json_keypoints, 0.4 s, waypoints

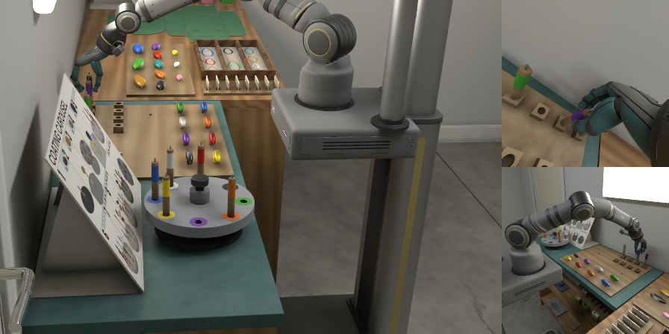R 645 -197 92, 0 0 -100, 98 -20 0, 24, tips 12 21 104, 20 57 105, 6 58 105. Base. Camera 529 1759 785, -15 -89 -43, -99 14 5
{"arm": {"points": [644.9, -197.9, 212.2, 623.9, -193.0, 92.1, 666.8, -201.6, 92.3], "thumb": [12.4, 21.1, 104.5], "index": [19.9, 57.3, 105.3], "middle": [5.8, 57.5, 105.2]}, "base": [0.0, 0.0, 0.000]}

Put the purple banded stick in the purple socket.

{"arm": {"points": [644.7, -196.8, 191.8, 624.0, -192.0, 71.7, 666.9, -200.5, 71.9], "thumb": [12.4, 20.6, 104.1], "index": [19.8, 58.1, 105.1]}, "base": [0.1, 0.0, 0.000]}
